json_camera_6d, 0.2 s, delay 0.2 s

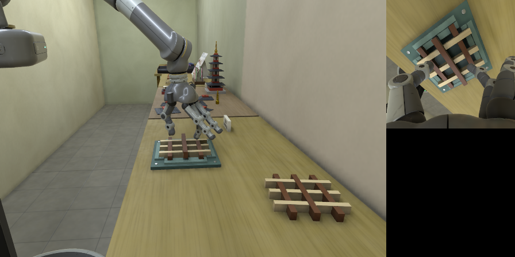R -33 11 883, 8 94 35, 86 11 -50, 80, tips 0 -53 176, 30 122 159, 0 50 178, -30 124 157. Camera 378, 0 -95 -32
{"arm": {"position": [-0.033, 0.011, 0.883], "rotation": [0.504, -0.336, 0.796, 0.860, 0.113, -0.497], "gripper": 0.080, "thumb": [0.000, -0.053, 0.176], "index": [0.030, 0.122, 0.159], "middle": [0.000, 0.050, 0.178], "ring": [-0.030, 0.124, 0.157]}}

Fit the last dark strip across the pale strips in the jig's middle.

{"arm": {"position": [-0.032, 0.013, 0.878], "rotation": [0.737, -0.255, 0.626, 0.674, 0.204, -0.710], "gripper": 0.080, "thumb": [0.000, -0.053, 0.176], "index": [0.030, 0.126, 0.156], "middle": [0.000, 0.051, 0.178], "ring": [-0.030, 0.124, 0.157]}}
